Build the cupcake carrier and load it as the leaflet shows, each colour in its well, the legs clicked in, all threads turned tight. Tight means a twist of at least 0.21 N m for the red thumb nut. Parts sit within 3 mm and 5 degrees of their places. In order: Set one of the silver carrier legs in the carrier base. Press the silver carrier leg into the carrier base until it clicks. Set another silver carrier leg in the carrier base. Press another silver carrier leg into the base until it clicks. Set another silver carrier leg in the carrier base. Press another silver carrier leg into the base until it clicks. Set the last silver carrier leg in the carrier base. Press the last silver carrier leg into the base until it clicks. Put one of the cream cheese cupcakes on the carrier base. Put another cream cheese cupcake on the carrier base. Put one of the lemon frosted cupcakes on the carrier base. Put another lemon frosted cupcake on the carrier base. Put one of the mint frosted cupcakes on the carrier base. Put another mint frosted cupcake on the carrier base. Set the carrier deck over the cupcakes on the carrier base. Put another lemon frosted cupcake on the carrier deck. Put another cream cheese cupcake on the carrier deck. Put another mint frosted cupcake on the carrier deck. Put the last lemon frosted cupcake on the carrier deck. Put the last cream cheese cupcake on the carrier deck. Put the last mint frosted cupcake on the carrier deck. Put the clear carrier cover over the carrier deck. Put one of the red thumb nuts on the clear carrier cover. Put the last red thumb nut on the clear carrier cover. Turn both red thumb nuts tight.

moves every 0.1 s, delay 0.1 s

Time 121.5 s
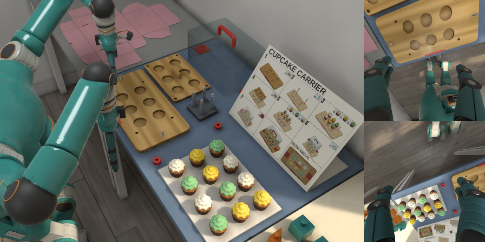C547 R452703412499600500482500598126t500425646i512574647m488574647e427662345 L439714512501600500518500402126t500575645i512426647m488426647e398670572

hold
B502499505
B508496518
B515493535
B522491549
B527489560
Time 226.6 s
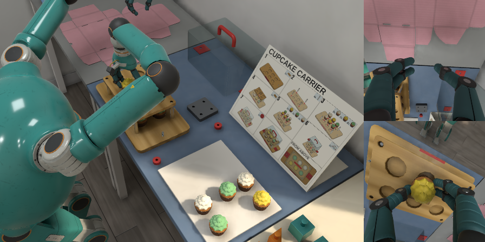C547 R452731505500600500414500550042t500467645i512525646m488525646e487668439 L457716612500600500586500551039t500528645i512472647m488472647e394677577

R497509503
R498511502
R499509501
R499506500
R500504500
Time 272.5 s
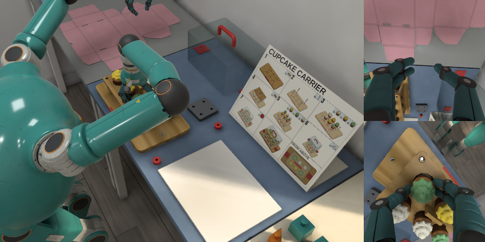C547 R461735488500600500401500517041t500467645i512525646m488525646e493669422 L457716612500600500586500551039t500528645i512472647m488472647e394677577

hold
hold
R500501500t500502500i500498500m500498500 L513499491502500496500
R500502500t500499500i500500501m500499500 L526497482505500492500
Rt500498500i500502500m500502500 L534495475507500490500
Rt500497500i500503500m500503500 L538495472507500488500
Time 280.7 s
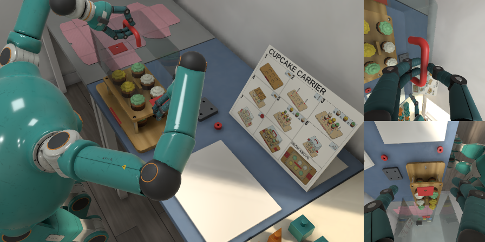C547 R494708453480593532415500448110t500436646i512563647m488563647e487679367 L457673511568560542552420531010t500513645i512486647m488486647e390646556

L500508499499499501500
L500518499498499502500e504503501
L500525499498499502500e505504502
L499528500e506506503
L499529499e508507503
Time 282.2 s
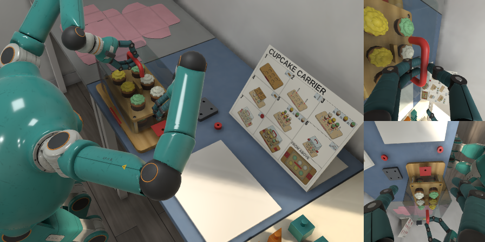C547 R494708453480593532415500448110t500436646i512563647m488563647e487679367 L457704511566563541554422533010t500513645i512486647m488486647e400654558

L499502501499500501500
L499503501
L499504500
L499505499
L500505499
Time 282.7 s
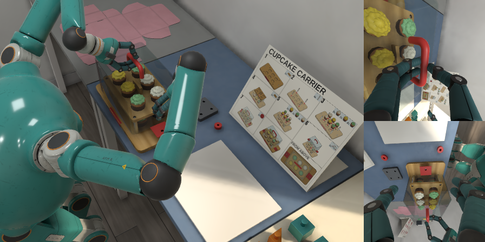C547 R494708453480593532415500448110t500436646i512563647m488563647e487679367 L457706511565564541554423534010t500513645i512486647m488486647e401655558

L500505500
L500507500
hold
hold
L498503503
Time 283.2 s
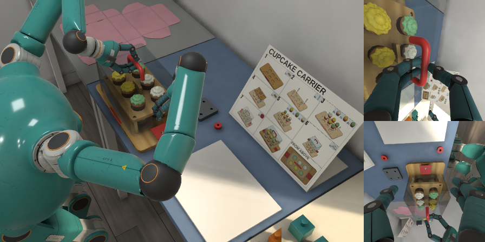C547 R494708453480593532415500448110t500436646i512563647m488563647e487679367 L458708510566563540554423534010t500514645i512487646m488487646e402655558

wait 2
L498499503
L498495503
L499491503
L499489502
L499492500
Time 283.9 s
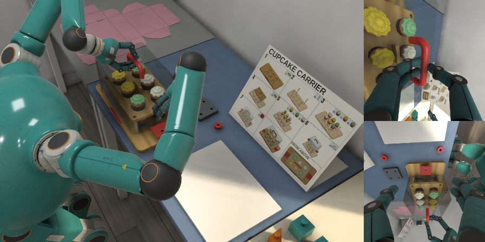C547 R494708454480593532415500448110t500436646i512563647m488563647e487679368 L457705511565564541554423534010t500514645i512487647m488486647e400654558

L500496499
hold
L500498500
hold
L499500499501501499500
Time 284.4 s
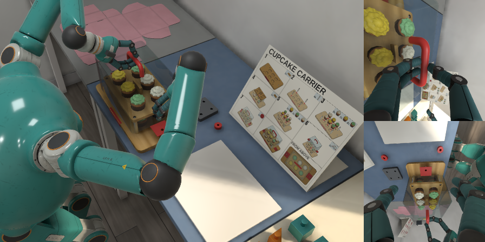C547 R494708453480593532415500448110t500436646i512563647m488563647e487679367 L457704511565564541554423534010t500514645i512487647m488486647e400654558

L499501499501501498500
L499503499
L500504500
L500505500
L499505500
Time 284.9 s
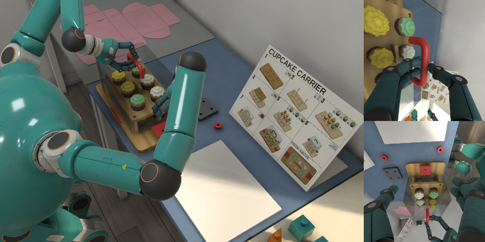C547 R494708453480593532415500448110t500436646i512563647m488563647e487679367 L457707511567563541553422533010t500514645i512487647m488486647e401655558

L499504500e500499500
L500504500e500499500
hold
L499500499500501500500
Lt500480490m500520490
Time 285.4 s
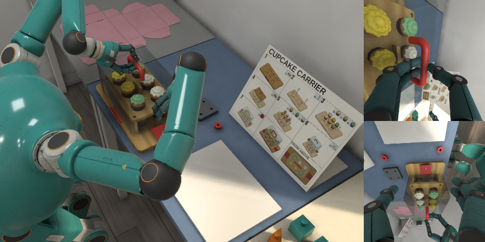C547 R494708453480593532415500448110t500436646i512563647m488563647e487679367 L457709511567563540554422533010t500514645i512487647m488486647e402655558

hold
hold
L500502500
L500506500
L499506499
L499504499
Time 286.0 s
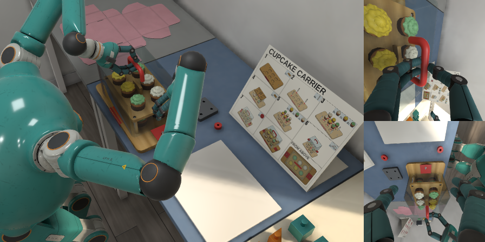C547 R494708453480593532415500448110t500436646i512563647m488563647e487679367 L457711511567563540554422533010t500514645i512487647m488487646e403656558

hold
hold
hold
R508509507498509499500t500508500i500492500m500492500 L500499500t500489496i500510496m500510496
R517519514495519498500t500512500i500489500m500488500 Lt500499500i500501500m500501500
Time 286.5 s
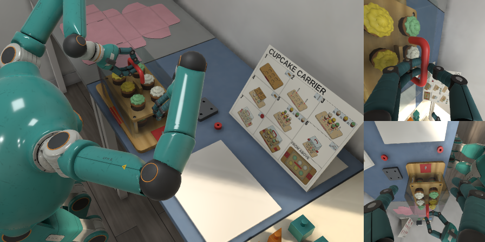C547 R496709454482593532412500453107t500438646i512562647m488561647e488679368 L457711511567563540554422533010t500514645i512487647m488486646e403657558

R523527519493525497500i500489500m500488500 Lt500502500i500499500m500499500
R526530522493528497500t500507500i500489500m500488500e511499522 L500499500t500503500i500498500m500498500
R527531524493529498500t500504500i500489500m500488500e512499526 Lt500504499i500497499m500497499
R527530524493529499500t500504500i500489500m500488500e513501531 L499499500t500508500i500492499m500493499
R527531523492529500500t500506500i500488500m500488500e513502535 L494495497t500516500i500482499m500483499
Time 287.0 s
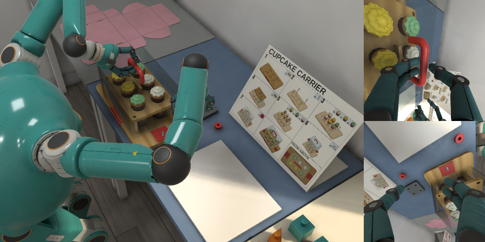C547 R510725466500597523400500502076t500450646i512544647m488542647e494679381 L457711511567563540553422533021t500519645i512481646m488481646e403656558

R527531523492530501500t500508500i500489500m500495500 L488489493t500522501i500478500m500478500
R527531523493530502500t500509500i500495500m500495500 L486487491t500522500i500478500m500478500
R527532523493529503500t500509500i500496500m500497500 L488487494t500515500
R528532523493529503500t500501500m500498500 L492480503499500502500
R526531523493528504500t500503499i500495499m500495499 L495474515497500504500m500497500e471497516
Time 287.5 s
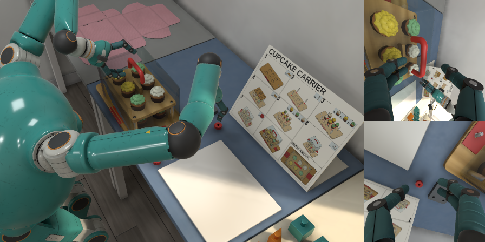C547 R526742478504600506416499555056t500461646i512534647m488534647e500684404 L451703508566563540554423533072t500545645i512455646m488456646e398652557

R522526520495524504500t500501500i500499500m500499500 L494481533495500508500
R517520514496519503500t500505500i500498500m500498500 L492492548493500511500
R510511508498511501500t500503500i500501500m500501500 L492501554492500513500
Ri500499500m500499500 L491505555492500513500
Rt500502500i500501500m500501500 L491509553493500512500e458525522
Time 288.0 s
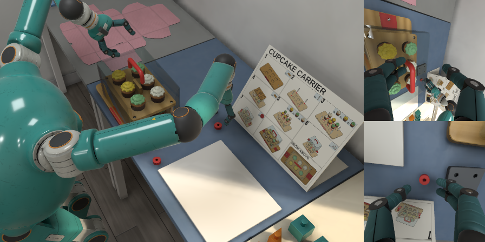C547 R534751484500600500435500576051t500464645i512532647m488532646e501689418 L447699533552580530568440542074t500546645i512455646m488455646e375663576

L491511553493500512500e462521516
L491512553493500512500
L491513554493500513500
L491514553493500513500
R500500500 L492513553493500512500
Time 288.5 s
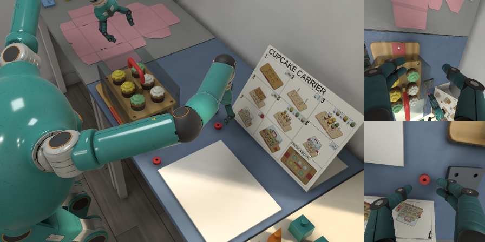C547 R533751484500600500435500576050t500466645i512532647m488533646e501689418 L442707561531593518580464548074t500546645i512455646m488455646e359674582

L492512553493500512500
L491513553493500513500
L491513553493500513500e507505502
L492513551494500512500e511502501
L493510544495500510500
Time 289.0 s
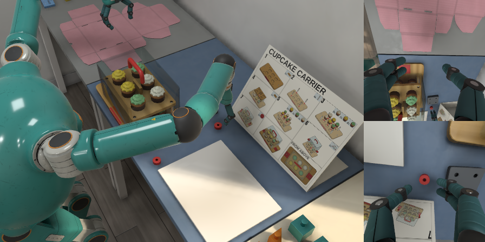C547 R533751484500600500435500576050t500466645i512532647m488533646e501689418 L437714590508600504585491551074t500546645i512455646m488455646e361678584

L495508533496500508500
L497505518
hold
L500500500501500500500
hold
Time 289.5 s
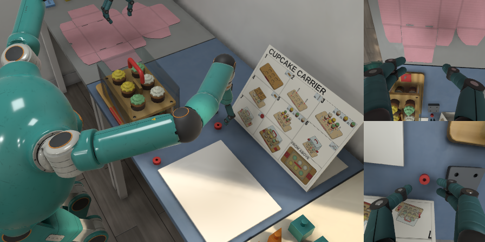C547 R533751484500600500435500576050t500466645i512532647m488533646e501689418 L435716599501600500586500552074t500546645i512455646m488455646e364679584

R500502500t500504500i500497500m500496500
R500512499t500503500i500498500m500498500
R501523499t500503500i500497500m500497500
R501526499t500503500e502510500
R500523499t500506499i500495499m500496499e501506500
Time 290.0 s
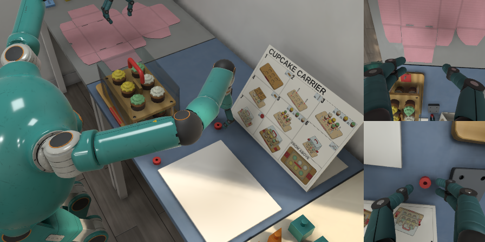C547 R534759483500600500435500576044t500469646i512530647m488530646e502693417 L435716599501600500586500552074t500546645i512455646m488455646e365679584

R499513500t500501500i500499500m500499500
Rt500499500
hold
hold
Rt500504500i500496500m500496500
Rt500512500i500488500m500488500
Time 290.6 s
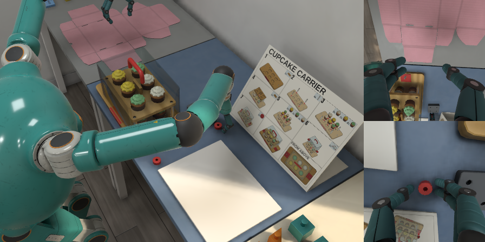C547 R533762483500600500435500576040t500471645i512528647m488528646e502694418 L435716599501600500586499552074t500546645i512455646m488455646e365679584

Ri500488500
Rt500512500i500488500m500488500
Rt500502499i500498499m500499499
Rt500506497i500496498m500496498
Rt500511494i500492496m500493496
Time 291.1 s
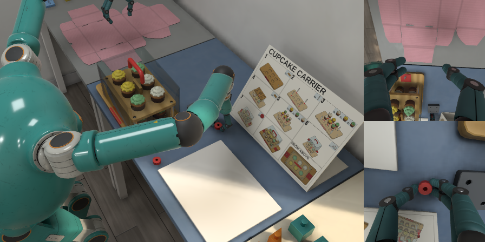C547 R533762483500600500435500576022t500480645i512519647m488519646e502694417 L435716599501600500586499552074t500546645i512455646m488455646e365679584

Rt500512495m500492497
R500497500t500512496i500490497m500491498
R498484502500501500500m500491498
R493469505500503500500
R483461511500508500500m500491497
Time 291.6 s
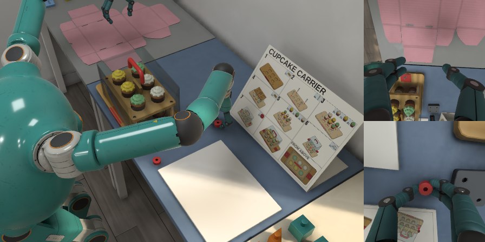C547 R533758484500600500436500577020t500482645i512518646m488519646e502692417 L435716599501600500586500552074t500546645i512455646m488455646e365679584

R474460517500513500500
R470460520500515501500e492477511
R469461521500516501500e491477515
R468462521499516501500e489477517
R468463521499516501500 L500500500
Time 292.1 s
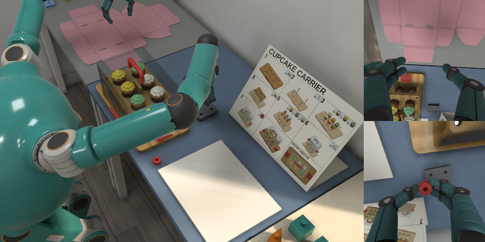C547 R516734495500600500460500592020t500482645i512518646m488519646e497679424 L435716599500600500586500552074t500546645i512455646m488455646e365679584

R468462521500516500500
R468463521500516500500
R466466522500517500500
R465472523500518501500e483482521
R464481523500518501500e482483521
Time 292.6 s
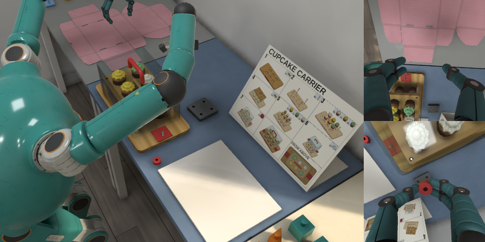C547 R499715507500600500491500600020t500482645i512518646m488519646e489668435 L435716599500600500586500552074t500546645i512455646m488455646e365679584

R465487523500518500500
R464490523500518500500
R464490523500518501500
R464491524500518501500
R464491524500518500500
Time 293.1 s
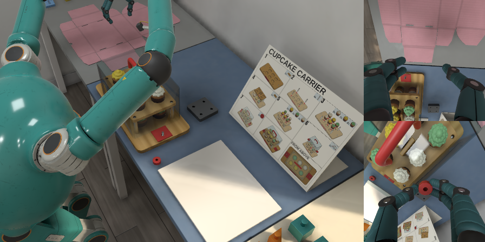C547 R479709520500600500526500597020t500482645i512518646m488519646e479663447 L435716599500600500586500552074t500546645i512455646m488455646e365679584

R464491523500518500500e475491523
R464491523500518501500e473492523
R464494523500518501500e472495524
R464499523500518500500
R464506523500518500500
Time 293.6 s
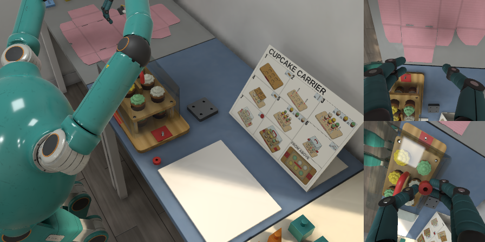C547 R460705533500600500557500582020t500482645i512518646m488519646e464660460 L435716599500600500586500552074t500546645i512455646m488455646e365679584

R464512523500518500500
R464516523500518500500
R465518523500518500500
R467525522500517500500e474512521
R471533519500514501500e480514517
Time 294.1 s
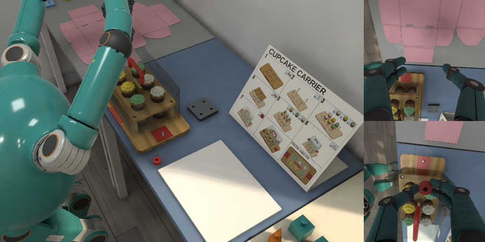C547 R442713545500600500579500561020t500482645i512518646m488519646e453664471 L435716599501600500586499552074t500546645i512455646m488455646e365679584

R482543511500509500500
R493551504
R499553501501501500500
R500551500e511517503
R500543500e507515503
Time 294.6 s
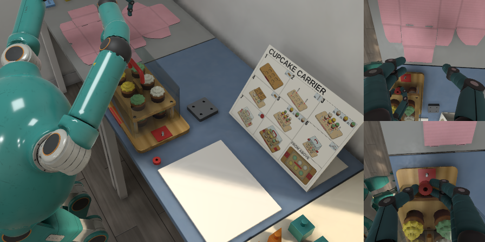C547 R436741549500600500586500551020t500482645i512518646m488519646e452675477 L435716599500600500586500552074t500546645i512455646m488455646e365679584

R499533500e505513502
R500518500e502507502
hold
R500499500
hold
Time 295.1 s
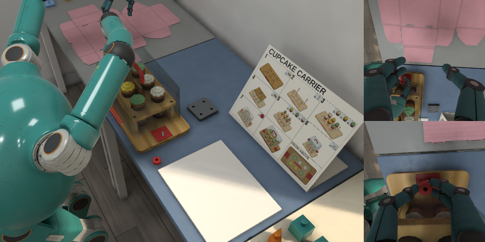C547 R436750549500600500586500552020t500482645i512518646m488519646e453679478 L435716599501600500586499552074t500546645i512455646m488455646e365679584

R500500500
hold
R502501501
R504502504
R504504504
R502505502
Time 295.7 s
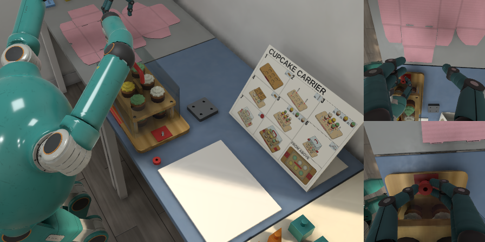C547 R437751550500600500586500552020t500482645i512518646m488519646e453680479 L435716599501600500586499552074t500546645i512455646m488455646e365679584

R501505500
R500505499
hold
R500504499
hold
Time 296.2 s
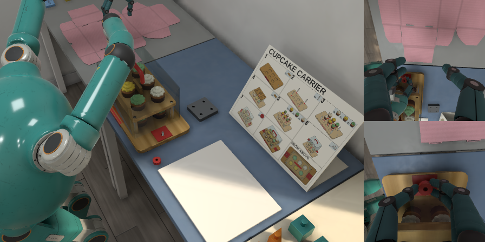C547 R438752550500600501586499552020t500482645i512518646m488518646e453681479 L435716599501600500586499552074t500546645i512455646m488455646e365679584

hold
R500499499
R500494499
R500494500
hold
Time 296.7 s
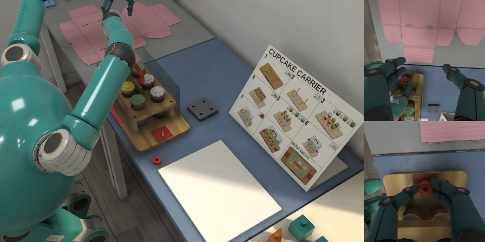C547 R438751550500600500586500552020t500481645i512518646m488518646e453680478 L435716599501600500586500552074t500546645i512455646m488455646e365679584

hold
hold
R499502500
R499504500
R500506499
R501505499
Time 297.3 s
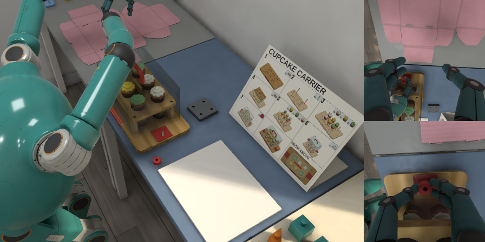C547 R437752550500600500586500552020t500481645i512518646m488518646e453681479 L435716599501600500586499552074t500546645i512455646m488455646e365679584

R501504500
R500504500
R500503500
hold
hold
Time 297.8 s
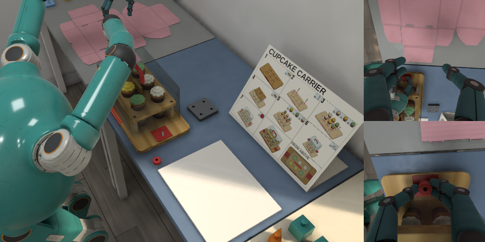C547 R437754550500600500586500552020t500481645i512518646m488518646e453682479 L435716599501600500586499552074t500546645i512455646m488455646e365679584

R500502500t500509497i500493498m500493498
R500504500t500503499i500497499m500498499
R500504500t500499500i500501500m500501500
R500503500t500498500i500502500m500502500
Rt500497500i500504500m500504500
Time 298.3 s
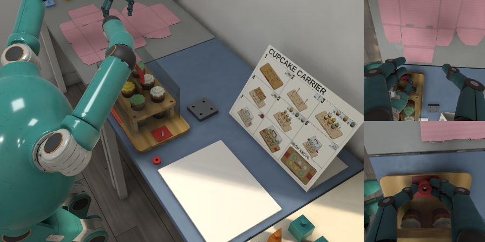C547 R437755550500600500586500552024t500479645i512519647m488520646e453682479 L435716599501600500586499552074t500546645i512455646m488455646e365679584

Rt500496500i500505500m500505500
Rt500488500i500512500m500512500
R500497500i500511500
R500483500t500492500
R501467500e496483496
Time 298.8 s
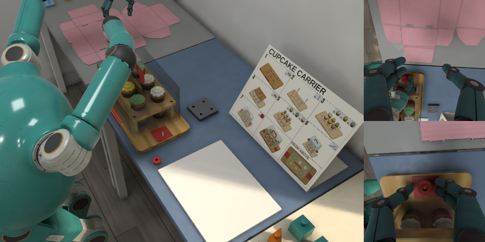C547 R437752550500600500586500552047t500467645i512532647m488531646e453681479 L435716599501600500586500552074t500546645i512455646m488455646e365679584

R501454500m500502500e493478495
R500448500e491479496
R500446500e488480497
R502447498499498500500e488482495
R505452489499492500500e497479490
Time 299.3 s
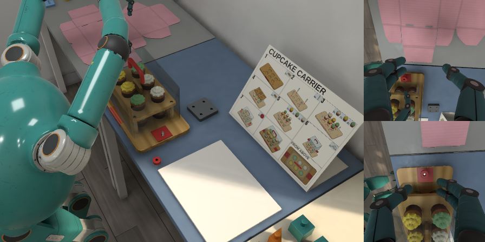C547 R438725549500600500585500553050t500466645i512533647m488533646e448670476 L435716599501600500586499552074t500546645i512455646m488455646e365679584

R509456478500484500500
R514464467501476500500
R518472458500470500500
R519476455500467500500
R519478454500466500500e533485460
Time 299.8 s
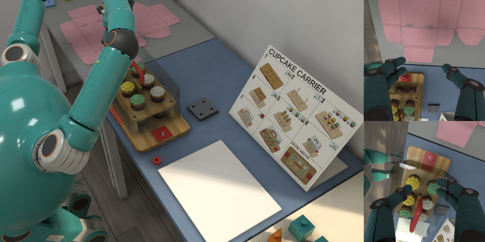C547 R445706531500600501552499585050t500466645i512533647m488533646e463657459 L435716599501600500586499552074t500546645i512455646m488455646e365679584

R519483454500467500500e530488459
R519487454500467500500
R519493454499467500500
R519498455499467500500
R519503455500466500500e527509460
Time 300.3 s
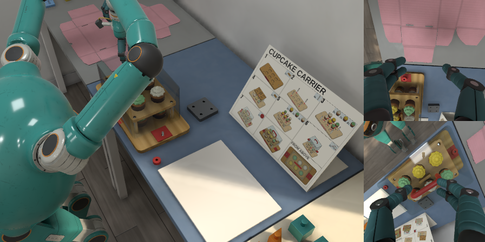C547 R455701505500600501492499600050t500466645i512533647m488533646e480656437 L435716599501600500586499552074t500546645i512455646m488455646e365679584

R519507454500466500500e525511458
R519511453499467500500e523515458
R519514454499467499500e521518458
R519516455500467499500e518520457
R519516455500467500500e515521455
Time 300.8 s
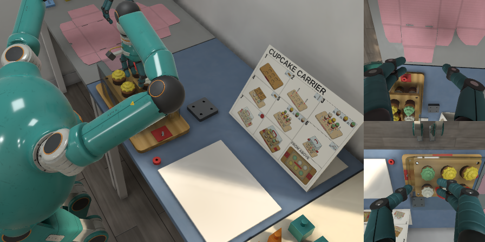C547 R464707480500600501434500575050t500466645i512533647m488533646e492664412 L435716599501600500586499552074t500546645i512455646m488455646e365679584

R519517454499467500500e511521454
R518519455499467499500e507521453
R516528460500471499500e504524456
R514537466500475500500e501524459
R512544473499480500500e499521466
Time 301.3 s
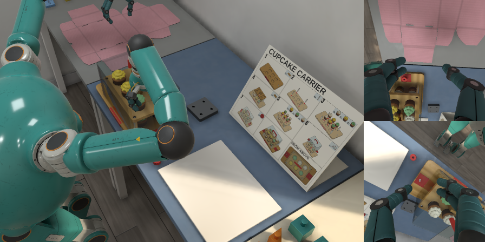C547 R473721457500600501404500528050t500466645i512533647m488533646e495677387 L435716599501600500586500552074t500546645i512455646m488455646e365679584

R510547477499483500500
R509549479500484500500
R509548480500485499500
R507541482500488499500
R505531486500490500500
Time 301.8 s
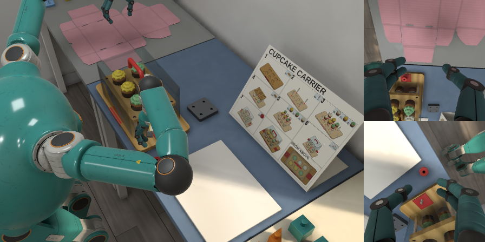C547 R478747446500600500400500499050t500466645i512533647m488533646e493687373 L435716599501600500586499552074t500546645i512455646m488455646e365679584

R503517492
hold
hold
hold
R499512501t500501500i500499500
R498524502t500505499i500496499m500497500
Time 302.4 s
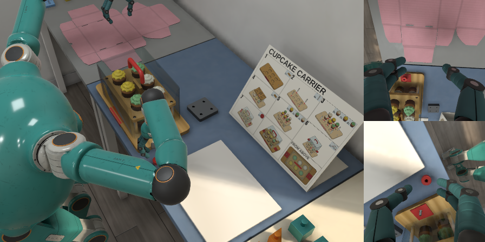C547 R478751444500600500400500495050t500466645i512533647m488533646e493690371 L435716599501600500586499552074t500546645i512455646m488455646e365679584

R498527502t500503500i500497500e504507505
R499523501t500503500e503506504
R499513500t500507498i500494499m500494499
Rt500501500i500499500m500499500
Rt500499501m500500501
